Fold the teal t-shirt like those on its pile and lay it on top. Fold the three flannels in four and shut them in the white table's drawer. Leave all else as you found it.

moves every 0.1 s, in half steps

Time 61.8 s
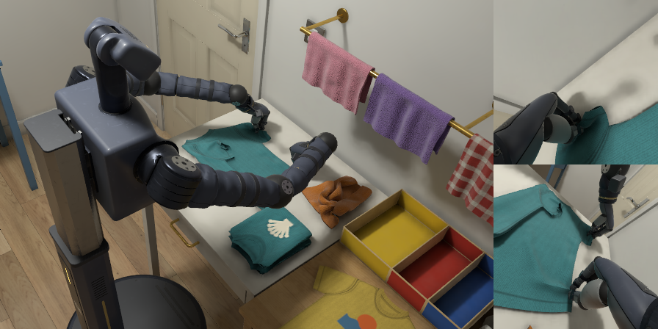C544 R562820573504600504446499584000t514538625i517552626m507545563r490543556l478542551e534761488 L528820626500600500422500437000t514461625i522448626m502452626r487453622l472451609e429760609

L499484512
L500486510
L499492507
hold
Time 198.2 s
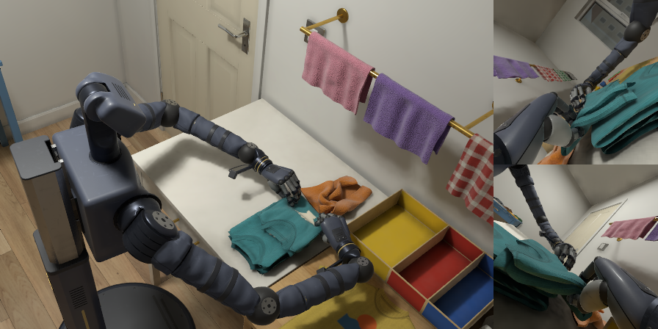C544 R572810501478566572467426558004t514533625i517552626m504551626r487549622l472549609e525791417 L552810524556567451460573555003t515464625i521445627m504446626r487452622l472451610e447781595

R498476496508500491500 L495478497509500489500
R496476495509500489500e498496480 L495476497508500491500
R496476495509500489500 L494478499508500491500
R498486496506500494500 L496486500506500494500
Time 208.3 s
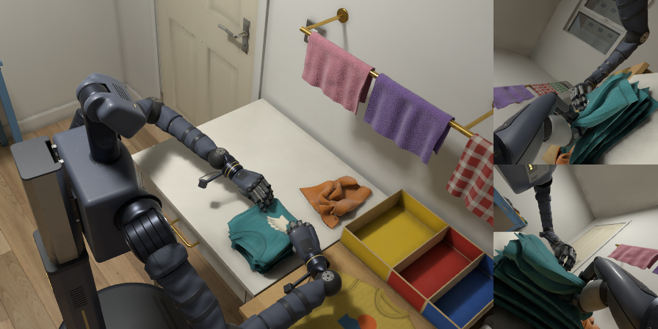C544 R550807490485560578459424550005t515533625i519552626m504552626r487551622l471552610e505806400 L530807515564564458468572562004t515463625i522444627m504445626r487450622l472449610e433785602

R500494500498500503500t501487499i503522501m500520500r499524500l499524501 L499498502498500503500t500516500i499483500m500479500r500478500l499474501
Rt500483499i502525499m500522499r500523499l502520499 L500498500498500503500t500521500i499481499m500482499r500478500l501474499
R498496499498500503500t500483499i501521497m500516499r501514499l502514498 L500496500498500503500t500520500i499482498m500485499r501487499
R500496500t500492500i500510498r501507499l502508499 L500496500t500509500i500491499m500494500r501491499
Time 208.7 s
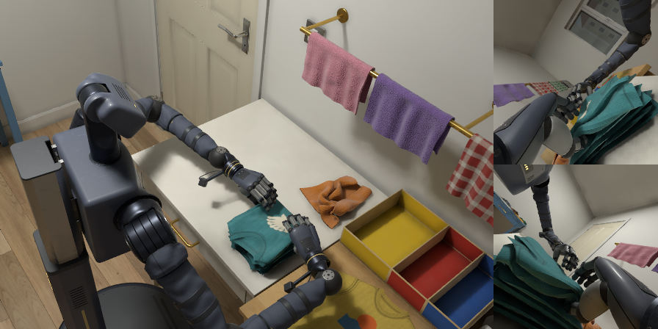C544 R550806490484561578460424552044t515517624i521577625m504576625r487576622l472576610e506805400 L530807515562565457467572561043t515481624i521423625m504423625r487426622l472421609e433784603

R500496500496500502500i500503500l500506499 L500498500498500503500t500506500i500497500m500497500
R499498502496500502500t500498500 Lt500505500
R499498502498500503500t500499500i500499500 L502500501496500502500
R500496500t500501500 L500498500
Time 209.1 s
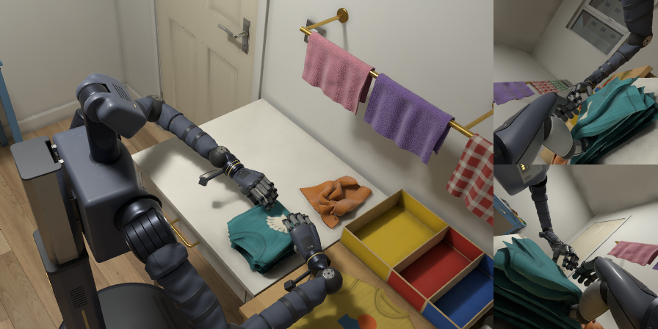C544 R550806490483562576462424553048t515515624i521578625m504577625r487578621l472581609e506805399 L530807515561566455465573559047t515485624i521422626m504422625r488422622l472420609e434783603

R500496500498500503500 L500498500498500503500
L500498500498500503500
R500498500498500503500
R500498500498500503500 L500498500498500503500t500501500
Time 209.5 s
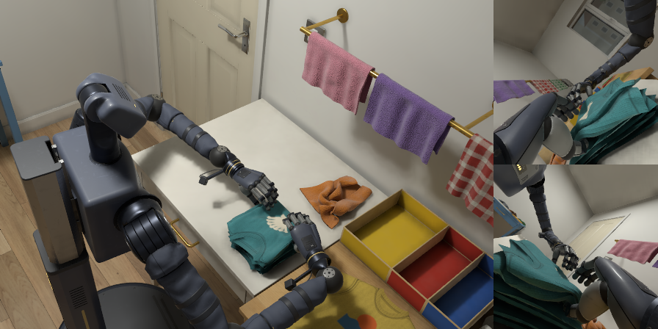C544 R549806490482563576464424554047t515516624i521578625m504577625r487578621l472581609e506804399 L530806515560566455464573559049t515486624i521422626m504422625r488422622l472420609e434783603

hold
R504498498496500502500 L498500503498500503500t500500501
R507498492 L493500508496500502500t500499500
R509500484498500503500 L490500513496500502500t500499500
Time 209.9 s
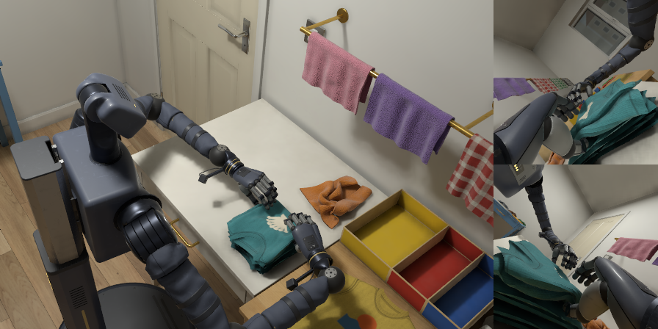C544 R550805489480564574465425556047t515516624i521578625m504577625r487578621l472581609e507803399 L529806516558567453462573557047t515485624i521422626m504422625r488422622l472420609e433782604

R511500481498500503500 L487500518
R514500476498500503500 L483498520499500502500
R516498472 L481498524498500503500
R519498472496500502500 L480500526498500503500
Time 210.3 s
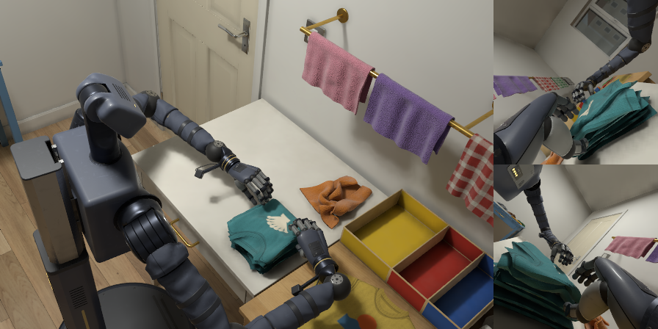C544 R554805483479564574467424557047t515516624i521578625m504577625r487578621l472581609e508802398 L525806521557567452461573556047t515485624i521422626m504422625r488422622l472420609e429781606

R518500473 L480500526498500503500
R515500474498500503500e507486492 L480500523496500502500
R513498478496500502500 L483498520498500503500
R509494480488502500500 L485494517503496511500
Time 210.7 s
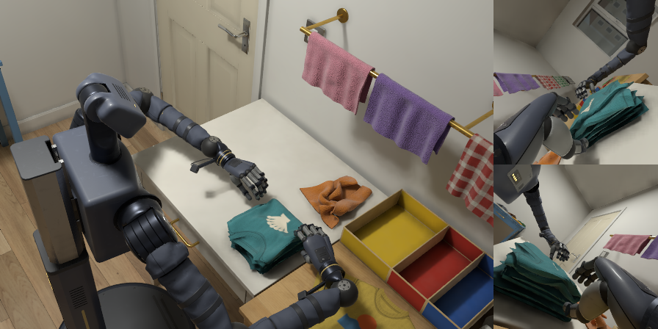C544 R557805478478566571468426559047t515516624i521578625m504577625r487578621l472581609e509799397 L521806526555568452458572555047t515485624i521422626m504422625r488422622l472420609e423780609

R507488483481504501500 L489486515507494516500
R507478483478504499500 L492480514510492519500
R508472486478504499500 L493474512510492519500
R507466488478504499500 L492468514510492519500
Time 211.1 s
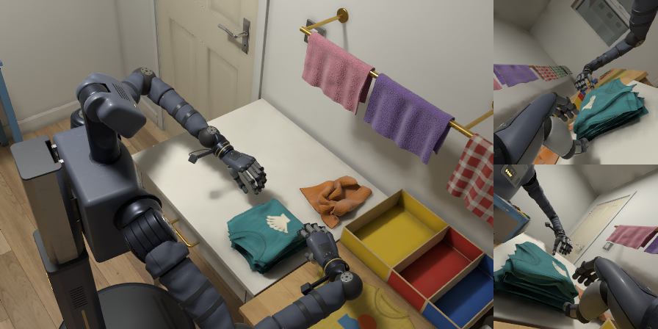C544 R559802475480576562470435570047t515516624i521578625m504577625r487578621l472581609e511793393 L519802528549577459447564556047t515485624i521422626m504422625r488422622l472420609e425762613

R504460489478504499500 L492464514510492519500
R504456489478506499500 L495460513510492519500
R503460490480506498500 L496460511510494519500
R502474492487502499500 L498474508506496513500
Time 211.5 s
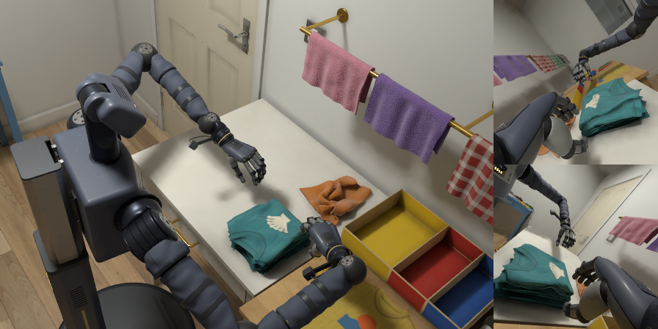C544 R560792472483586548472449581047t515516624i521578625m504577625r487578621l472581609e514785390 L518794532538586467435550556047t515485624i521422626m504422625r488422622l472420609e428737611

hold
hold
hold
hold
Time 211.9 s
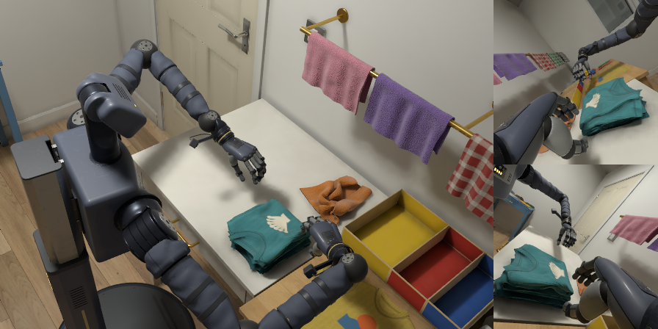C544 R560792471483587547472450582047t515516624i521578625m504577625r487578621l472581609e515784390 L518794532537587467434550556047t515485624i521422626m504422625r488422622l472420609e429734610

hold
Rt504502501i500504500m500501500
Rt529517498i501520499m500513503r500505501
Rt549539486i503541491m500539500r499520501l497509498
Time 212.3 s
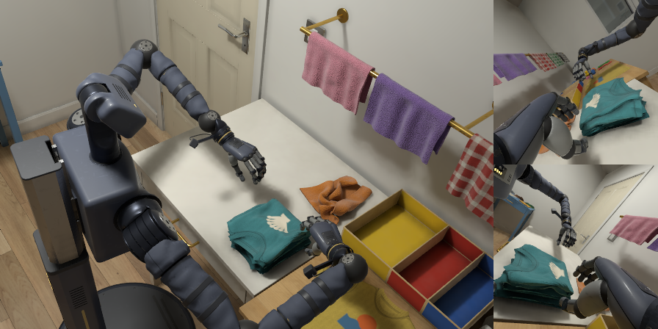C544 R560792471483586547472450582049t535525625i522592625m504587628r487582622l472581609e515784390 L518794532537587467434550556047t515485624i521422626m504422625r488422622l472420609e429734610

Rt547558468i505555476m500559487r497543494l493521493
Rt518564457i504542475m501556476r496554480l491531485
Rt489552462i503521483m501534478r497541477l492528482
Rt486527480l495519485
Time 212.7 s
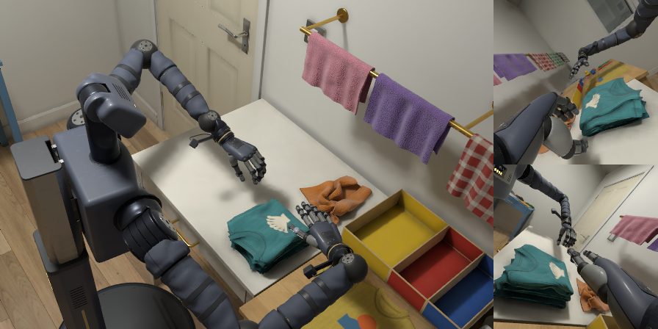C544 R560792471483586547472450582033t564598577i527642600m505650605r483640603l462616592e515784390 L518794532537587467434550556047t515485624i521422626m504422625r488422622l472420609e429734610

Ri501503496m500505495r499508492l498510491
Rt494503499
R488504516l500502498
R469514542498500499500t497501500e495506497
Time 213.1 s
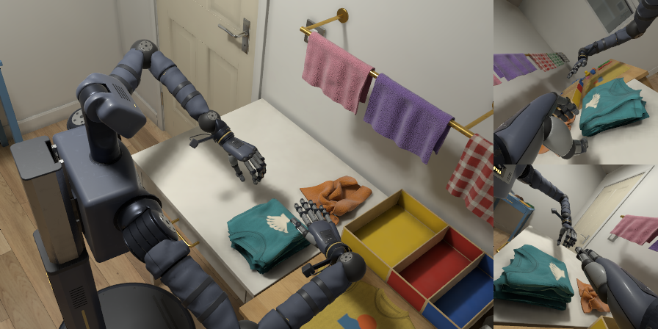C544 R558793474483587547472450582030t555604574i527644596m505654602r482645598l461623585e515784390 L518794532537587467434550556047t515485624i521422626m504422625r488422622l472420609e429734610

R455522557
R455524557499500497500
R460526553499500497500
R464528546498500499500
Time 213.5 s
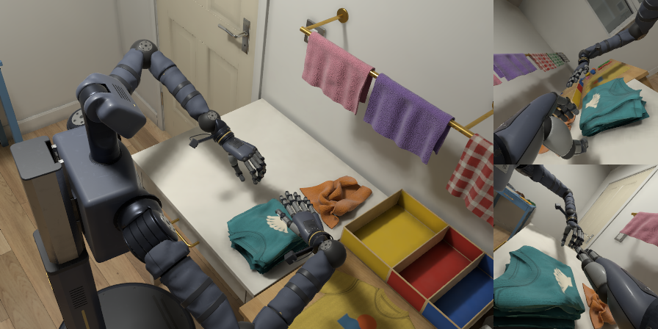C544 R549798486484588546471452583030t556604574i527644596m505654602r482645598l461623585e514788391 L518794532537587467434550556047t515485624i521422626m504422625r488422622l472420609e429734610

R471532538498502499500
R477532531
R481534524498500499500
R484536519
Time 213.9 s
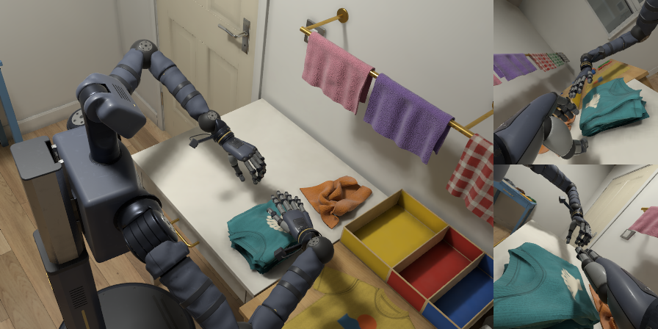C544 R544806492485589544471453584030t556604574i527644596m505654602r482645598l461623585e513791393 L517794532537587467434550556047t515485624i521422626m504422625r488422622l472420609e429734610

R489538515
R491542511
R492546509
R494548506
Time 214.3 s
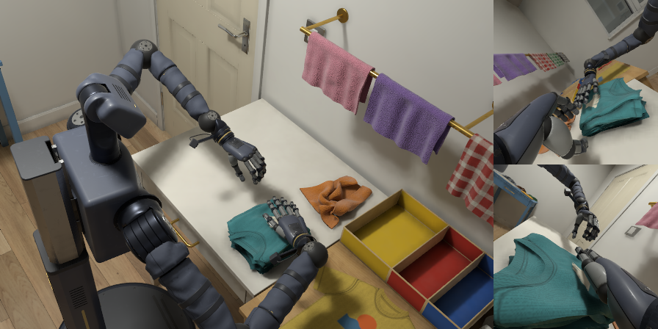C544 R542814494485588544471453584030t556604574i527644596m505654602r482645598l461623585e511795394 L518794532537587467434550556047t515485624i521422626m504422625r488422622l472420609e429734610

R498538503e494508503
R499518502
hold
hold
R500502500
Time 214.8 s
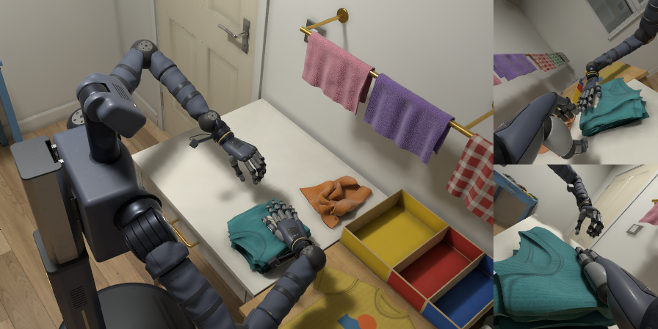C544 R542819495485588544471453584030t556604574i527644596m505654602r482645598l461623585e510797395 L518794532537587467434550556047t515485624i521422626m504422625r488422622l472420609e429734610

R500506500
R500510500
R500510500
R500510500
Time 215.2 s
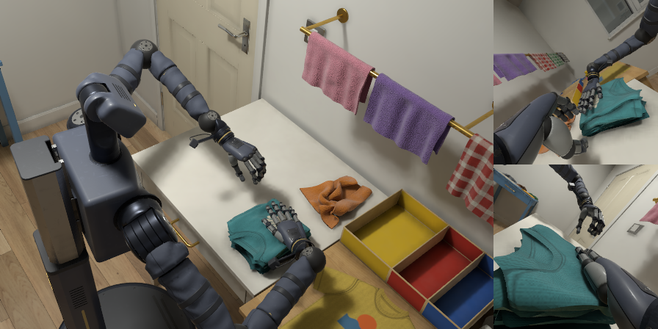C544 R542821495485588544471453584030t556604574i527644596m505654602r482645598l461623585e509797395 L518794532537587467434550556047t515485624i521422626m504422625r488422622l472420609e429734610

R500512500
R500512500
R500510500
R500510500
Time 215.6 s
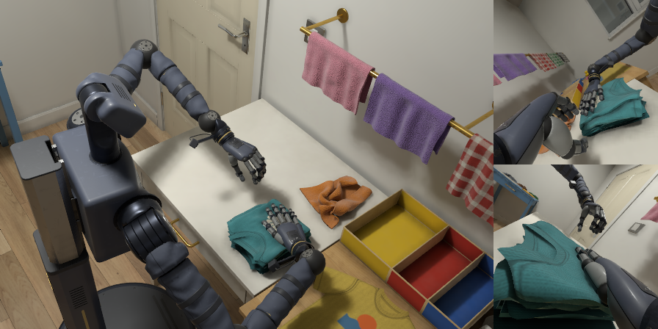C544 R542823495485588544471453584030t556604574i527644596m505654602r482645598l461623585e509798395 L518794532537587467434550556047t515485624i521422626m504422625r488422622l472420609e429734610

R500510500
R500508500
R500508500
R500508500
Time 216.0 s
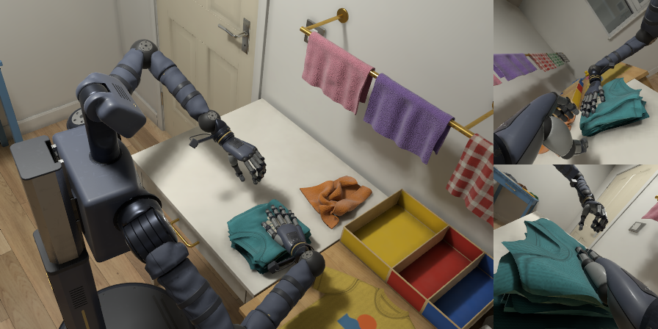C544 R542825495485588544471453584030t556604574i527644596m505654602r482645598l461623585e508799396 L517794532537587467434550556047t515485624i521422626m504422625r488422622l472420609e429734610

R500508500
R500508500
hold
R500508500
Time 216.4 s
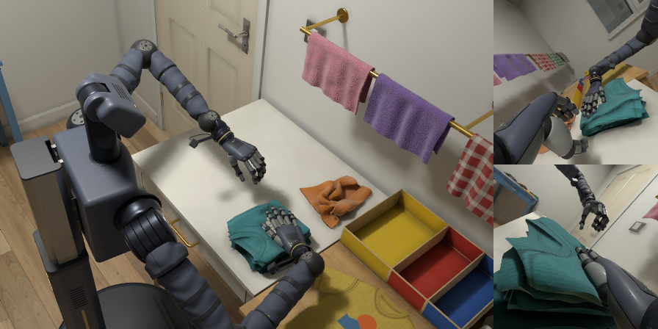C544 R542826495485588544471453583030t556604574i527644596m505654602r482645597l461623585e508799396 L517794532537587467434550556047t515485624i521422626m504422625r488422622l472420609e429734610

hold
R500508500
R503510499t499500501
hold
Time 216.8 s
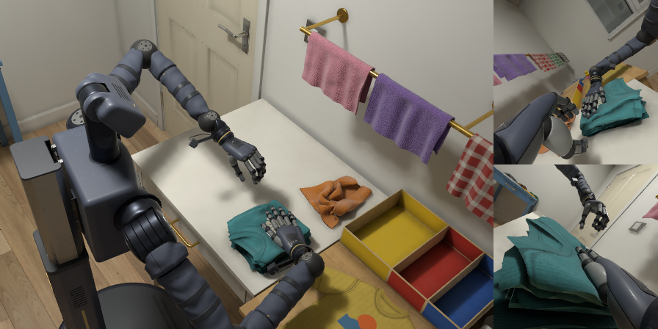C544 R542826495485588544471453583030t556604573i527644596m505654602r482645597l461623585e508800396 L517794532537587467434550556047t515485624i521422626m504422625r488422622l472420609e429734610

R500508500
hold
Rt499499502
hold
R502492501500500500500r501499501
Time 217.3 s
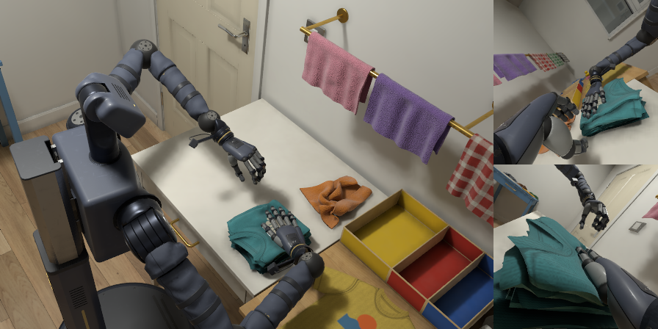C544 R542826495485588544471453583030t555604574i527644596m504654602r482645597l461623585e508800396 L517794532537587467434550556047t515485624i521422626m504422625r488422622l472420609e429734610

R502474501
R502462501
R501456498
R500454496500504500500t501500500r499501499
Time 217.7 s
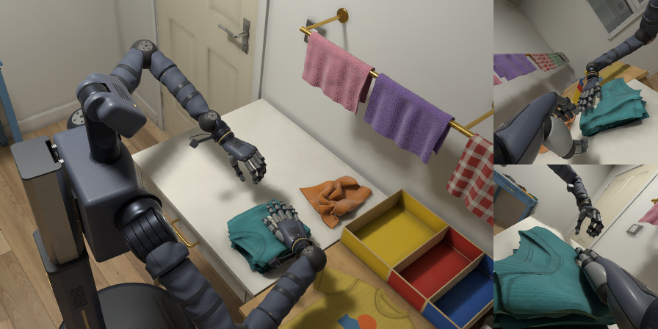C544 R542819495485588544471453583031t555603575i527644596m504654602r483644598l461623585e510797395 L518794532537587467434550556047t515485624i521422626m504422625r488422622l472420609e429734610

R501454491500510500500t501501499
R502456485500516500500
R502460476500518500500
R504462465500516500500
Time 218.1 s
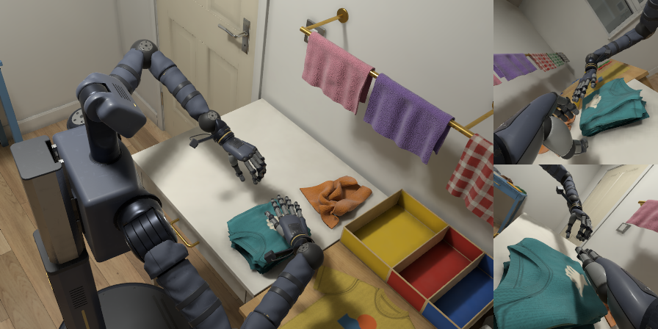C544 R543810492490589545480453586030t556604574i527644596m504654602r482645597l461623585e508792388 L518794532537587467434550556047t515485624i521422626m504422625r488422622l472420609e429734610

R504464458500516500500
R505466452502516501500e475448444
R506466446502516501500e470442443
R505474456500514500500e476452458
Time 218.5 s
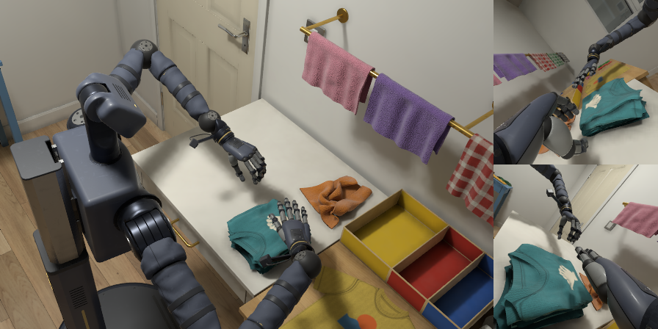C544 R545801480496588547492453588030t556604574i527644596m504654602r482645597l461623585e503781377 L518794532537587467434550556047t515485624i521422626m504422625r488422622l472420609e429734610

Re488476481
hold
hold
hold
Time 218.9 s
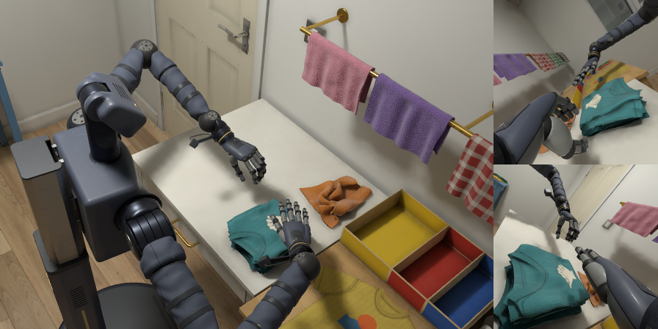C544 R545801479497588547494453588030t556604574i527644596m504654602r482645597l461623585e502778375 L518794532537587467434550556047t515485624i521422626m504422625r488422622l472420609e429734610

E498492
E492468
E485436
E479411
